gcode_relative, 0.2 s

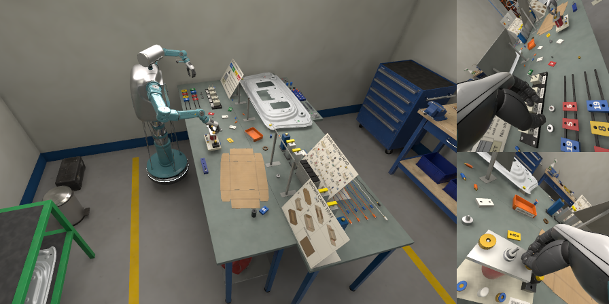R 464 -492 142, -1 1 -100, 97 -24 -1, 0, tips 27 46 119, 23 56 123, 5 62 124. L 410 336 242, 0 -1 -100, -62 78 -1, 28, tips 15 -25 125, 24 -68 126, 6 -68 125. Base. Camera 166 -2107 1466, 18 70 -69, 97 -25 0

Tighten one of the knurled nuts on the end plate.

T1 G91 G1 X0.2 Y-0.3 Z-0.4 A-0.1 B-0.1 C-4.9 S0.5
T1 M100 (thumb) -5.2 1.1 -0.1
T1 M100 (index) -0.4 -1.7 -0.2
T1 M100 (middle) 0.6 0.7 1.0
T2 G91 G1 X0.0 Y0.0 Z0.0 A0.0 B0.0 C0.0 S27.3
